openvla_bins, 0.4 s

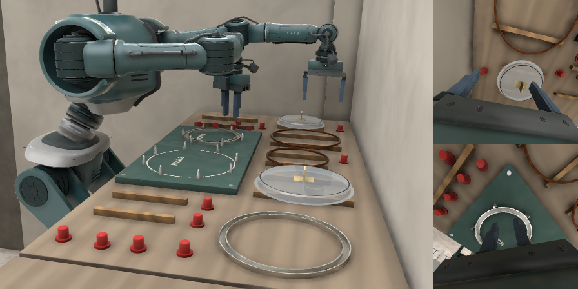R 43 -97 1399, -1 96 27, 75 19 -64, 32. L 355 -159 1529, -2 96 28, -98 -8 20, 107. Base. Camera 372, 3 -96 -27

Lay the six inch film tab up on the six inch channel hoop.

141 142 76 127 162 137 73 125 126 131 128 128 128 113 128 128 128
